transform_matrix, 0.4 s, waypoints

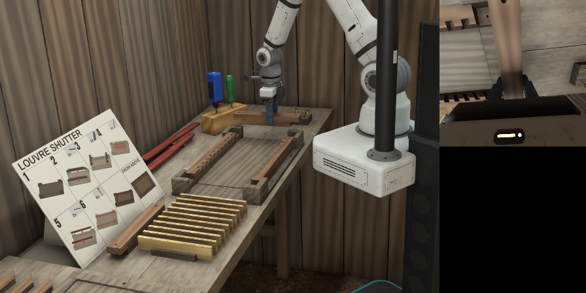R 492 84 91, 0 -1 -100, 56 -83 1, 39. Base. Camera -1087 1289 769, 79 -49 -36, -55 -83 -7
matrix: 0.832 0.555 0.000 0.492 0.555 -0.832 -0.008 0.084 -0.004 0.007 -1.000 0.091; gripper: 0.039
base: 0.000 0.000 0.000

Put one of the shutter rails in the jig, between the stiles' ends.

matrix: 0.827 0.562 -0.001 0.474 0.562 -0.827 0.001 0.123 -0.001 -0.001 -1.000 0.088; gripper: 0.029
base: 0.000 0.000 -0.001
